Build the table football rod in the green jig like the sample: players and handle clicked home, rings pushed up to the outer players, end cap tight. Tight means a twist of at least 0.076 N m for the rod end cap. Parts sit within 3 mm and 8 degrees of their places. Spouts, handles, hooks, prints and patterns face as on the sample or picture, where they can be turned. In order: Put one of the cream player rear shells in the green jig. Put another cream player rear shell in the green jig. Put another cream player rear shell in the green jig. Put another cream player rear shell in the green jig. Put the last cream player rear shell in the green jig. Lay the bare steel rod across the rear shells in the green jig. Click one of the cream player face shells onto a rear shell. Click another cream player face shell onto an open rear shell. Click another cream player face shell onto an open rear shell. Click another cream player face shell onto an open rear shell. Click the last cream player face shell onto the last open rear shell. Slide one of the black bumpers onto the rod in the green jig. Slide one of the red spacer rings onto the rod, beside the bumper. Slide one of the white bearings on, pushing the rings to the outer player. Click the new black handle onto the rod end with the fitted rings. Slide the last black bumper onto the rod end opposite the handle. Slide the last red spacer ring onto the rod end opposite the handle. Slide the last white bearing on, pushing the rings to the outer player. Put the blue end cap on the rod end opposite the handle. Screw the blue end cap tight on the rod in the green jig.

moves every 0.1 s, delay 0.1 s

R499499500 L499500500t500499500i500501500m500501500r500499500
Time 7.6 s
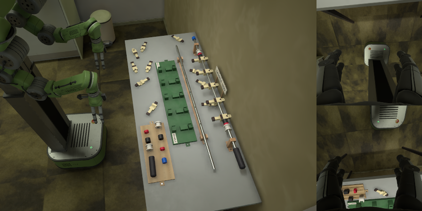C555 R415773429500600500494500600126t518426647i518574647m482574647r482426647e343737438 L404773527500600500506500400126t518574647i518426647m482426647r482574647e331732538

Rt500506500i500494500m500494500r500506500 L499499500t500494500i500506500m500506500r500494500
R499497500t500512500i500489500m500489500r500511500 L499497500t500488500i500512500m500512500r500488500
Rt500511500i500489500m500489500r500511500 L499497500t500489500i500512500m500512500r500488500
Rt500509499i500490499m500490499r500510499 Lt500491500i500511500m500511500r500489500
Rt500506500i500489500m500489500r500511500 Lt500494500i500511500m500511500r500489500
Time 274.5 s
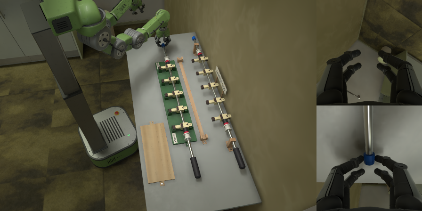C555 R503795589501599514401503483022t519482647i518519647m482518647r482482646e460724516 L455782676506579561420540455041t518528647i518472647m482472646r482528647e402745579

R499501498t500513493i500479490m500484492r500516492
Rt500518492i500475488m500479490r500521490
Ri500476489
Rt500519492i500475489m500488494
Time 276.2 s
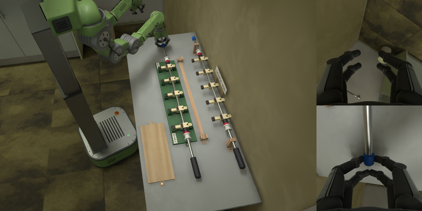C555 R503795588517597517403520484019t518482646i518517645m482506642r482495642e452731511 L455782676506579561420540455041t518528647i518472647m482472646r482528647e402745579

R499500498501500494500
Rt500520491i500477490
hold
hold
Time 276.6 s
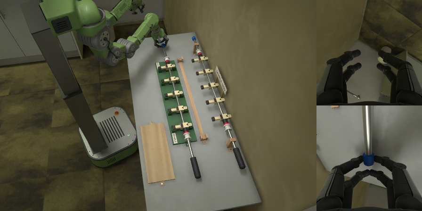C555 R503795588528594519406531484019t518482647i518516645m482506642r482495642e448734508 L455782676506579561420540455041t518528647i518472647m482472646r482528647e402745579

R499500498501500494500
R498500498502500489500
R497500498502500490500
hold
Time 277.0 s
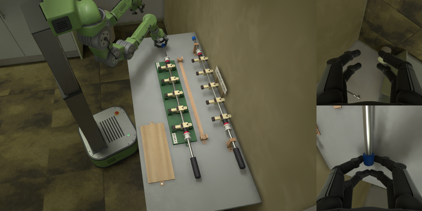C555 R503796588535591520409539484019t518482647i518516645m482506642r482495642e446736506 L455782676506579561420540455041t518528647i518472647m482472646r482528647e402745579

R499500498501500498500i499478491
hold
hold
R499500498501500494500
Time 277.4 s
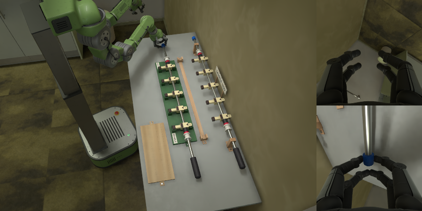C555 R502796588539590521411543485019t519481647i518516645m482506642r482495642e444738505 L455782676506579561420540455041t518528647i518472647m482472646r482528647e402745579

R498501498502500488500
R498500498502500490500
R498499498501500495500
R499499498i499479492
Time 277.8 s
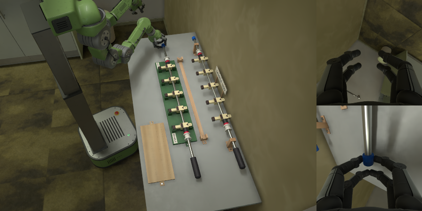C555 R502796588548585523416552486019t519481647i518516645m482506642r482495642e441740503 L455782676506579561420540455041t518528647i518472647m482472646r482528647e402745579

hold
hold
hold
R500498499499501506500
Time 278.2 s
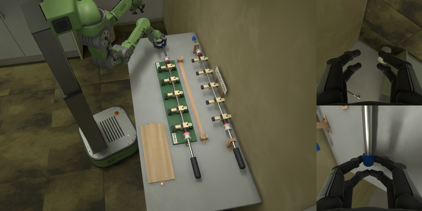C555 R502796588549584523417553485019t519481647i518516645m482506642r482495642e441741503 L455782676506579561420540455041t518528647i518472647m482472646r482528647e402745579

R501497499498501513500
R502497499498500515500t500522490i499479492
R502497499498500514500
R501497498499500509500
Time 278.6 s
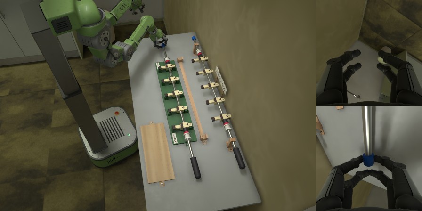C555 R503796588537591520410540485019t518482647i518517646m482506642r482495642e445737506 L455782676506579561420540455041t518528647i518472647m482472646r482528647e402745579

Ri499476490
hold
hold
R498498498t500510496i500487496m500494497r500506497
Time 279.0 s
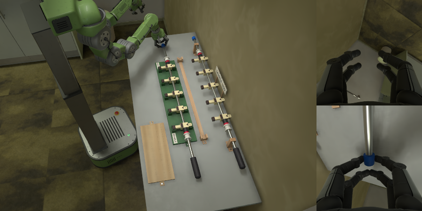C555 R503795588530594519407533484019t518483646i518518646m482506642r482495642e448735508 L455782676506579561420540455041t518528647i518472647m482472646r482528647e402745579

R498497498t500501500i500499500m500499500r500501500
Rt500499500i500501500m500501500r500499500
R498497498t500499500i500502500m500501500r500498500
R499497498t500499500i500502500m500502500r500498500
Rt500499499i500503500m500502500r500498500
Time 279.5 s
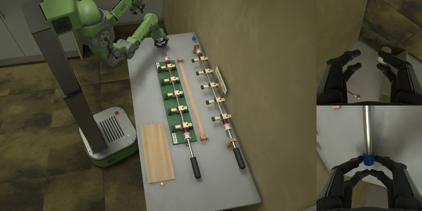C555 R502795588530593519407533484024t518480647i518519647m482508642r482493642e447735507 L455782676506579561420540455041t518528647i518472647m482472646r482528647e402745579

Rt500494499i500506500m500511502r500488502
Rt500493499m500514503r500485503
Rt500496500m500513503r500486503
Rm500509503r500491503
